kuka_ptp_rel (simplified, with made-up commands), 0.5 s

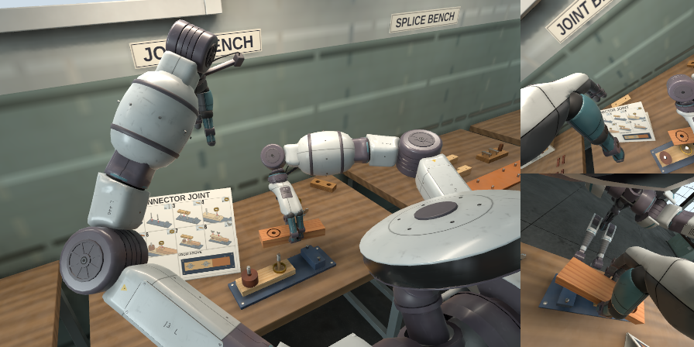R joints 140 29 -103 89 140 -97 -107, 654 -48 1020, 0 0 -100, -97 24 0, 52, tips 21 20 153, 34 93 155, 9 93 154. L joints 143 35 -53 89 74 -115 45, 719 182 1406, 0 0 -100, -100 0 0, 119, tips 21 14 152, 30 -130 154, 6 -130 154. Torso joints 341. Base. Camera -76 387 1702, 80 -37 -48, -45 -89 -7

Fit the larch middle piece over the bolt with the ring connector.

R: PTP_REL {A1 0.00, A2 -1.43, A3 -1.52, A4 2.96, A5 -2.02, A6 -2.08, A7 -7.50}
R: GRIP(37.7)
L: PTP_REL {A1 -0.11, A2 0.07, A3 0.01, A4 0.23, A5 0.04, A6 -0.01, A7 0.14}
SET_torso({t1 1.2})
